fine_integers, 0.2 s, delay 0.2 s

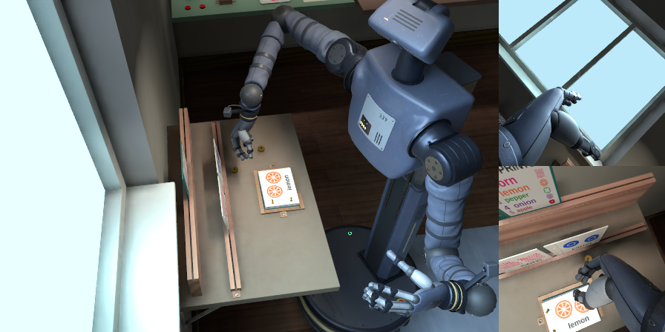R 394 -299 136, -2 66 -75, 38 -69 -62, 17, tips 15 31 124, 24 63 125, 7 64 125, -10 40 66, -21 40 59. L 391 380 443, 48 -87 13, -83 -50 -26, 96, tips 15 12 123, 21 -106 124, 4 -106 125, -13 -107 122, -28 -104 102. Camera 826 687 1313, -27 -60 -75, -90 43 -2
39393,-29868,13615,-23788,-4720,-1532,1736,1503,3106,12433,2391,6323,12534,680,6362,12485,-976,4036,6575,-2104,3966,5912,39128,38038,44337,13867,-10859,18437,9600,1501,1196,12309,2112,-10564,12424,395,-10617,12530,-1256,-10692,12153,-2815,-10437,10222

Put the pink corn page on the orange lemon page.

43295,-28569,15294,-23742,-8415,-2530,1753,1493,3025,12435,2413,6400,12506,669,6375,12450,-979,4038,6535,-2077,3960,5911,39159,38025,44331,13871,-10859,18437,9600,1501,1195,12309,2112,-10564,12424,394,-10617,12530,-1257,-10692,12153,-2816,-10437,10222
